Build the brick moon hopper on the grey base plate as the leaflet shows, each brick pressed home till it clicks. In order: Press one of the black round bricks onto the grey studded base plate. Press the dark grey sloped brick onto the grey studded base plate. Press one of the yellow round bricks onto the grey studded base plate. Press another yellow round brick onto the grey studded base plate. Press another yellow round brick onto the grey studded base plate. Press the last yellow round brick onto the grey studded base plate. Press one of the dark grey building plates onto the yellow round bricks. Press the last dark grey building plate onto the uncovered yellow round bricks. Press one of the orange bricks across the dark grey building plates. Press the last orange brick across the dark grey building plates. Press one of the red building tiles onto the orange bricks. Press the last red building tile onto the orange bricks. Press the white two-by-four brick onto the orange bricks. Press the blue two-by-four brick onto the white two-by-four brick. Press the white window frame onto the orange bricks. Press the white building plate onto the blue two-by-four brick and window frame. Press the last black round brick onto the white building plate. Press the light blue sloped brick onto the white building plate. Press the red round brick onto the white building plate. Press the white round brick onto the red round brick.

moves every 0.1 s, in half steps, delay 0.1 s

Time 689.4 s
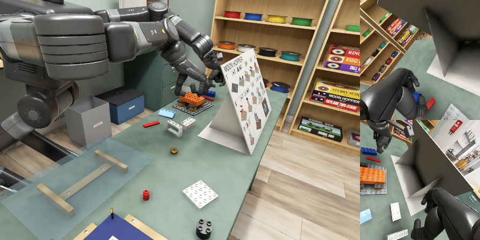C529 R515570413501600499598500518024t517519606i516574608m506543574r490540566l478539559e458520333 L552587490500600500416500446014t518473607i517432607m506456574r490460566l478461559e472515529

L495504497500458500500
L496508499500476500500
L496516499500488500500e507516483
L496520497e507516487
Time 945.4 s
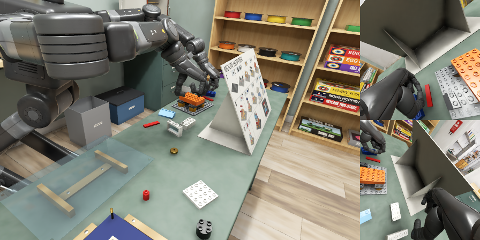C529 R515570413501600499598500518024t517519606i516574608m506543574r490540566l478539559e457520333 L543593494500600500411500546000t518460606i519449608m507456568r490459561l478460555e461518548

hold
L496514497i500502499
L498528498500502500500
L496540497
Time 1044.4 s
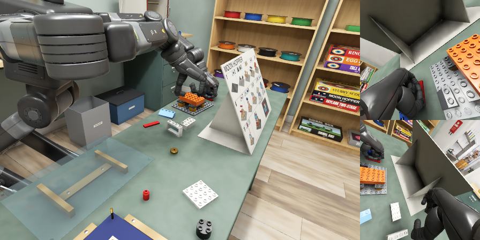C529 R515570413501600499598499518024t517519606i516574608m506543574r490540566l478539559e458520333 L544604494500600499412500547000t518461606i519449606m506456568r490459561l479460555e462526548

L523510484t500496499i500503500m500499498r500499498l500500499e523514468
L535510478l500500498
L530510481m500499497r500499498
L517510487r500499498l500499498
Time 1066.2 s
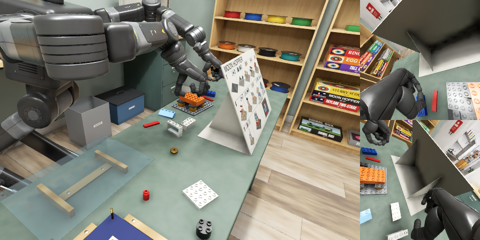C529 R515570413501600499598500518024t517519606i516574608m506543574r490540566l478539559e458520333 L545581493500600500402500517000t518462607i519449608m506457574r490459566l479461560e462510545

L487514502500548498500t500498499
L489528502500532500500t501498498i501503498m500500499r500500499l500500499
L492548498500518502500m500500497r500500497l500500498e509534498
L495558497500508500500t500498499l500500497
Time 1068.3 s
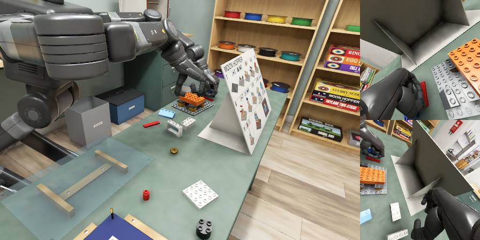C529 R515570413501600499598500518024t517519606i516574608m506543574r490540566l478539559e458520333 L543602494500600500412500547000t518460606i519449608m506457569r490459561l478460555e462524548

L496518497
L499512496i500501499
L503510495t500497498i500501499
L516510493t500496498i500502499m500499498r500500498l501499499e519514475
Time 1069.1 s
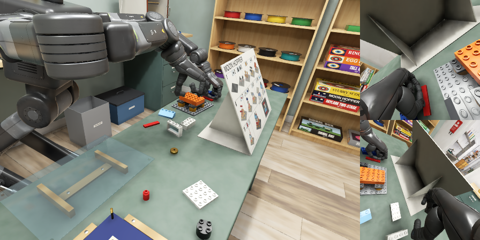C529 R515570413501600499598500517024t517519606i516574608m506543574r490540566l478539559e458520333 L550604492500600499412501547000t517461605i520450606m506456566r490458559l479459554e466527543

L512500492t501496499
L501498496
L496496497i501503499m500500499
L496486497
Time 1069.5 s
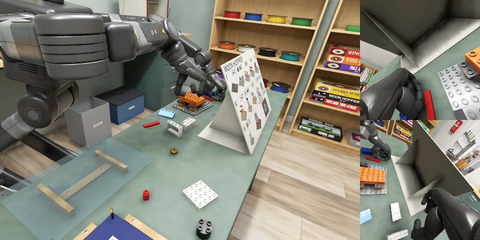C529 R515570413501600499598500518024t517519606i516574608m506543574r490540566l478539559e457520333 L554606492500600500412500547000t517460606i519450607m506456565r490458558l478459553e468529540

L496476497
L496464497t500501500i499498500m500500502r500500501l500500501
L495460497t500507501i498490500m500500506r500500502l501502503
L495470497t500511501i497484500m500501509r500502507l501502505
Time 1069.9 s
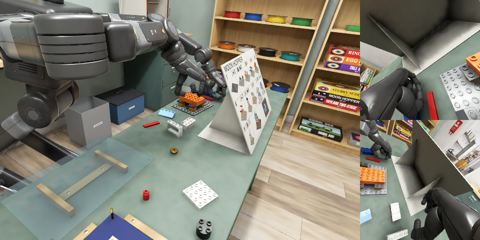C529 R515570413501600499598499518024t517519606i516574608m506543574r490540566l478539559e457520333 L554601492500600500412500547000t518461606i520449607m506456565r490458558l478459553e467527540

L495488497t500511501m500502505l500501503
Li499492500m500501504l500500502
Lm500499502r500500502l500500502
hold
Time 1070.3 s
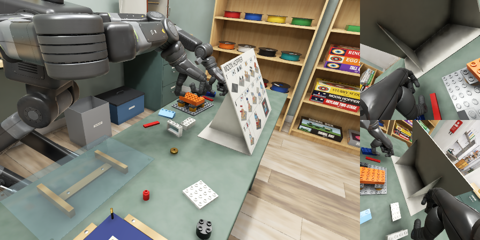C529 R515570413501600499598500518024t517519606i516574608m506543574r490540566l478539559e457520333 L554598492500600500412500547012t517472607i517434607m506458572r490460565l478461557e467525541

L495496497r500500501
L495490497t500501499l500500501
L496474497500494500500
L496456497500486500500e501474494
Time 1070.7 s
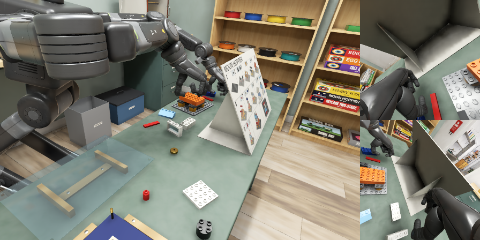C529 R515570413501600499598500518024t517519606i516574608m506543574r490540566l478539559e457520333 L554597492500600500412500547014t518473607i517432607m506456574r490460566l478461559e467525541

L495450497500472500500e502460490
L493460495502456500500l501500500
L493476496502442500500
L495492497500436500500
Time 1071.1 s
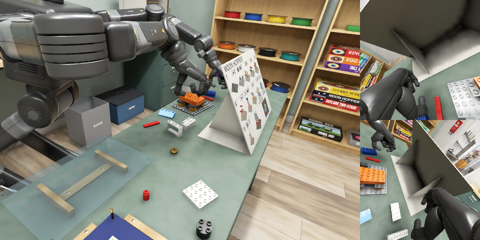C529 R515570413501600499598499518024t517519606i516574608m506543574r490540566l478539559e457520333 L554588492500600500405500530014t518474606i517432607m506456574r490460566l478461559e466516540

L496498497500432500500
L495502497500432500500e521510465
L495500497500432500500
L494502499500432500500
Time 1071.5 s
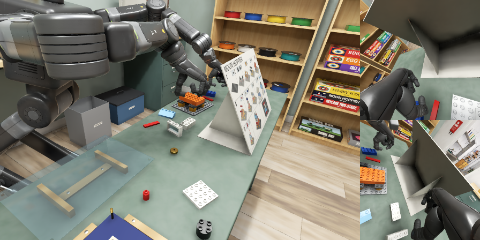C529 R515570413501600499598500518024t517519606i516574608m506543574r490540566l478539559e458520333 L553587492500600500401500486014t518474606i517432607m506456574r490460566l479461559e469512534

L496500497500434500500
L495500497500436500500
L495502497502444500500
L495502497502458500500e517514456
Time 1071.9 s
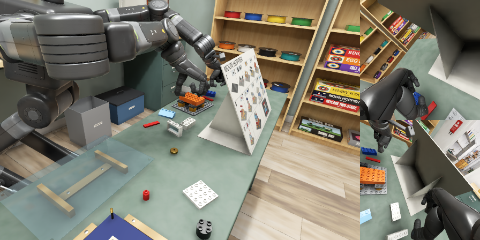C529 R515570413501600499598499518024t517519606i516574608m506543574r490540566l478539559e458520333 L553587492500600499418500443014t518474606i517432607m506456574r490460566l479461559e473513525

L496508497500474500500
L496516499
L496522499
L496518499
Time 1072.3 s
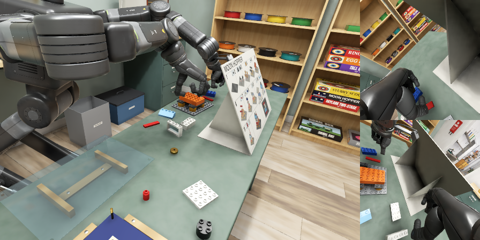C529 R515570413501600499598499518024t517519606i516574608m506543574r490540566l478539559e458520333 L553589491500600500432500427014t518474606i517432607m506456574r490460566l479461559e475514520

L498510498
hold
hold
hold
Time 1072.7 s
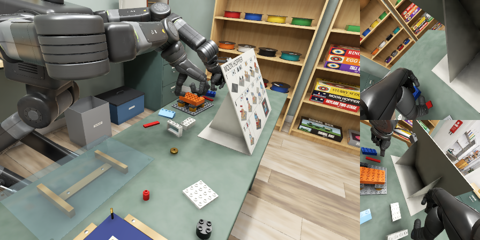C529 R515570413501600499598500518024t517519606i516574608m506543574r490540566l478539559e458520333 L553591491500600500432500427014t518474606i517432607m506456574r490460566l479461559e475516519

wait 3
L496494499t500495500i501505500
L494484499
L492464498500508500500
L492450498500520500500i500505500
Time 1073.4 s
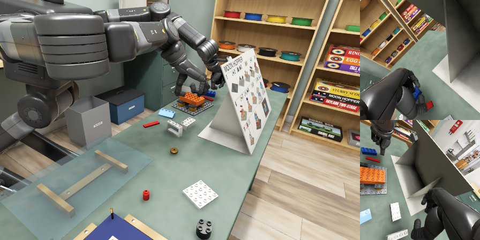C529 R515570413501600499598500518024t517519606i516574608m506543574r490540566l478539559e458520333 L553589491500600500431500427008t518470606i518437607m506456574r490460566l479461559e475515520

L487454502500536500500t500499500e482476537
L483470503500552500500t500498500i500504500
L481486502502562500500t500497500i501505500
L481496502500566500500t500496500
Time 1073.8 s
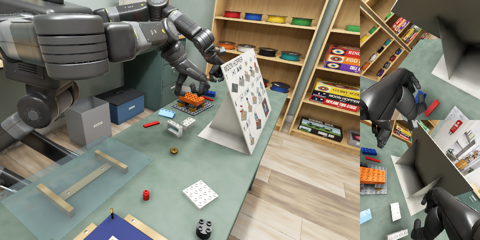C529 R515570413501600499598499518024t517519606i516574608m506543574r490540566l478539559e458520333 L551581492500600500414500449004t518468606i518441608m506456574r490460566l479461559e471509527

L481500502500568500500i501505500e472510558
L479500504500568500500t500497500i500505500
L477500502500568500500t500497500
L477500502500568500500t500497500
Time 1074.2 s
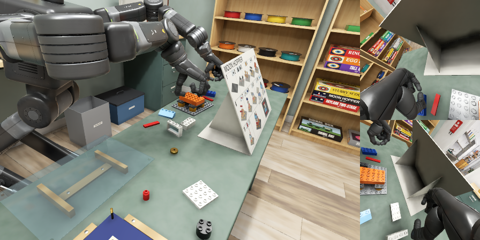C529 R515570413501600499598500518024t517519606i516574608m506543574r490540566l478539559e458520333 L547581493500600500400500494000t518464606i519447608m506456574r490460566l479461559e465509540

L479502502500566500500t500497500
L481504502498560500500t500496500i500501500
L485514501498548500500t500496500
L488528500500534500500t500500499e500534508
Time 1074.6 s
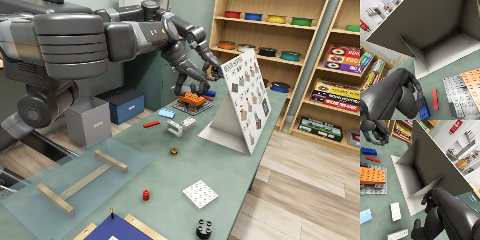C529 R515570413501600499598500518024t517519606i516574608m506543574r490540566l478539559e457520333 L544581494500600500407500537000t518460607i519448608m506456574r490460566l479461559e460513548

L492548498502518500500t500498498i501504498m500500498r500500498l500500499e509530496
L492560498m500500497r500500497l500500498
L495550497m500500497r500500497l500500497
L495532497500500500500m500500497r500500497
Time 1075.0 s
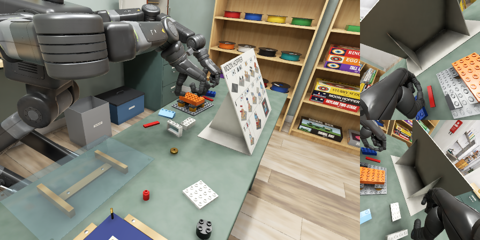C529 R515570413501600499598499518024t517519606i516574608m506543574r490540566l478539559e457520333 L543590494500600500412500547000t517460606i520449608m507456572r490460564l479461558e460518549

L496514497m500500497r500499498l500499498
Lr500499498
hold
hold
hold
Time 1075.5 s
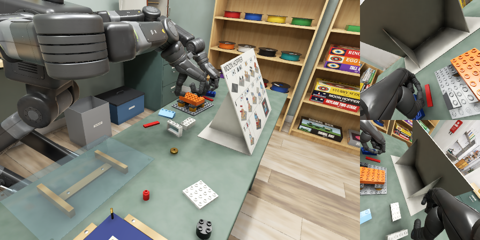C529 R515570413501600499598500518024t517519606i516574608m506543574r490540566l478539559e457520333 L543593494500600500412500547000t517460606i519449608m507456568r490459561l478460555e460520549

Lt500498499i500502499
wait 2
L496512497
L497526495
L495540497i501501499
L495542497
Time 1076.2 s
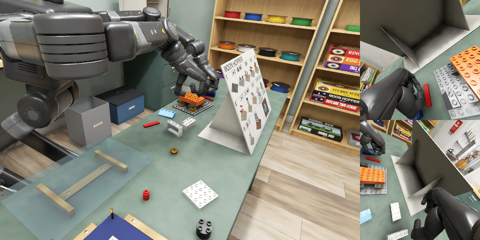C529 R515570413501600499598499518024t517519606i516574608m506543574r490540566l478539559e457520333 L543596494500600500412500547000t517460606i519449608m507456568r490459561l478460555e461521549

L495538497t500499499
L495530495
L495522495
L496518497e508516491
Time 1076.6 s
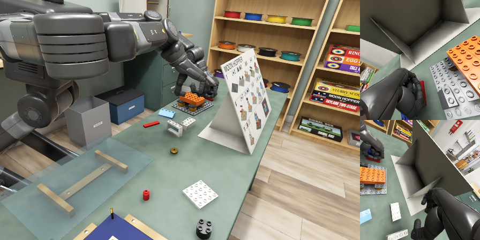C529 R515570413501600499598500518024t517519606i516574608m506543574r490540566l478539559e457520333 L543604494500600500412500547000t517461606i520449608m507456568r490459561l478460555e462525548

L501512496e511512488
L508510491
L523508484t501496499i500502500m500500499r500499499l501500499
L534508480m500500498r500499498l500499498
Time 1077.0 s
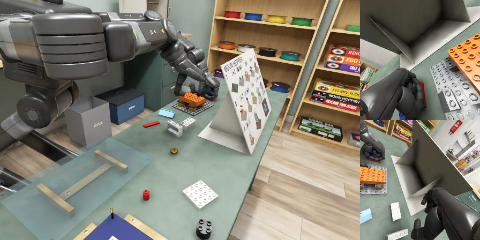C529 R515570413501600499598499518024t517519606i516574608m506543574r490540566l478539559e458520333 L545604493500600500412500547000t517461605i520450606m507456568r490459561l478460555e463525546

L530508481m500500497r500499498
L517508487t501495499r500499498l500499498
L504508493i500502499m500499498
L497506495r500500499
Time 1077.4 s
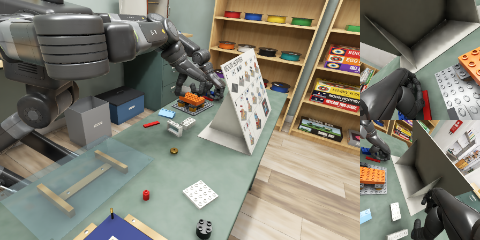C529 R515570413501600499598500518024t517519606i516574608m506543574r490540566l478539559e458520333 L551604490500600500412500547000t517461605i520450607m507456565r490458558l478459553e467528541

L495496497i500503499
L495484497t501496499
L496466497t501500500i500498500m500501502r500500501l501501501
L496456497t500507501i498489501m500501505r500501502l501502503
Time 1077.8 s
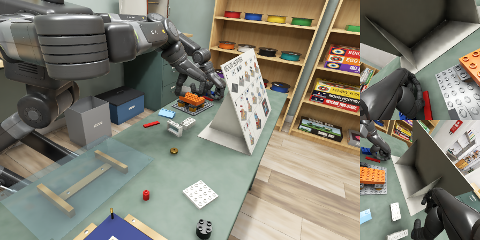C529 R515570413501600499598500518024t517519606i516574608m506543574r490540566l478539559e458520333 L551603490500600500412500547000t517460606i520450607m507455565r490458558l478459552e467527541

L495468497t500512501i498484500m500500506r500502507l500502506e500492498
Lt500512500i498486500m500500506
Lt500508500m500500505
Lr500500502l500500502
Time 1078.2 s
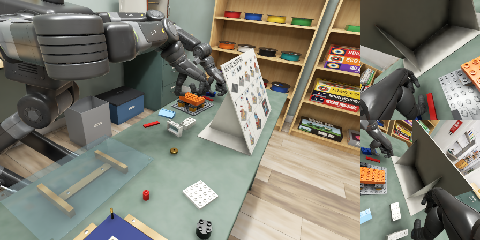C529 R515570413501600499598499518024t517519606i516574608m506543574r490540566l478539559e458520333 L551598490500600500412500547012t517472606i518434608m507456572r490460564l478461558e467524541

hold
L495496497
L495490497
L496474497500494500500
L496456497500486500500
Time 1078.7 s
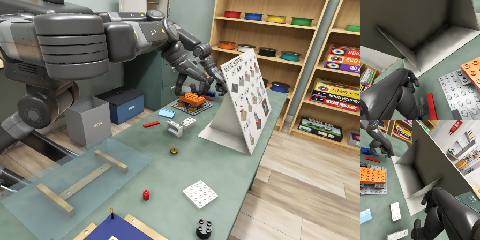C529 R515570413501600499598499518024t517519606i516574608m506543574r490540566l478539559e458520333 L551597490500600500412500547015t517474607i517432608m507456574r490460566l478461560e466523542

L495452497500472500500
L493462496500456500500
L495476497502444500500e509464473
L496490497502436500500
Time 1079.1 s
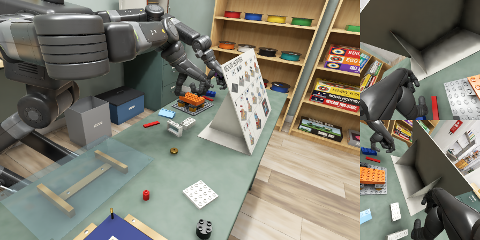C529 R515570413501600499598499518024t517519606i516574608m506543574r490540566l478539559e458520333 L551589490500600499405500530015t517474607i517432608m507456574r490460566l478461560e466517541

L496498497500432500500
L495502497500432500500
L495500497500432500500
L495500497500432500500e525500448
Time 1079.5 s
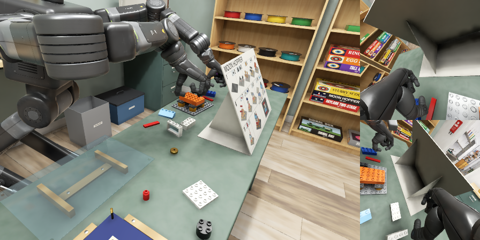C529 R515570413501600499598500518024t517519606i516574608m506543574r490540566l478539559e457520333 L551587490500600500401500485015t517474607i517432608m507456574r490460566l478461560e468511535

L495502497500432500500
L495500497502436500500
L495502497502444500500
L495504497500458500500
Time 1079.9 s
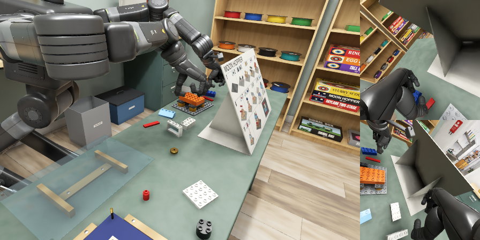C529 R515570413501600499598500518024t517519606i516574608m506543574r490540566l478539559e458520333 L551587490500600500418500443015t517474607i517432608m507456574r490460566l478461560e473511525

L496508499500474500500
L496516499
L498520500
L498518500e506514491
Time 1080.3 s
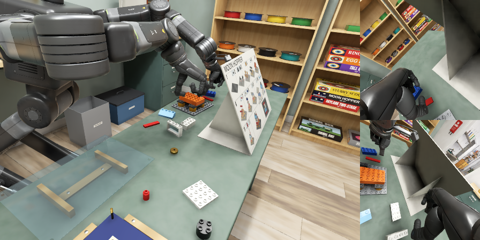C529 R515570413501600499598499518024t517519606i516574608m506543574r490540566l478539559e458520333 L550589490500600500432500427015t517474607i517432608m507456574r490460566l478461560e475513520

L498510498e504510493
hold
hold
hold
